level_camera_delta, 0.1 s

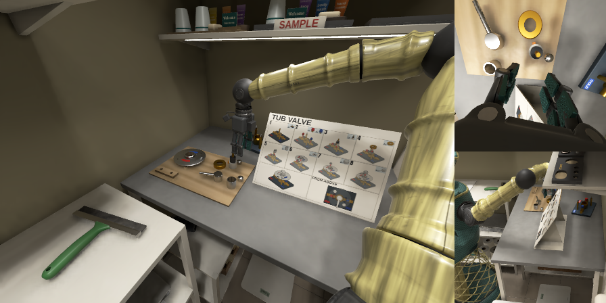R 62 366 635, 0 100 0, 64 0 77, 52. Base. Head -30 31. Camera 495, 0 52 86, 100 0 0

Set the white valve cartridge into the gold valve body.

R499500501500500500500 B500500500
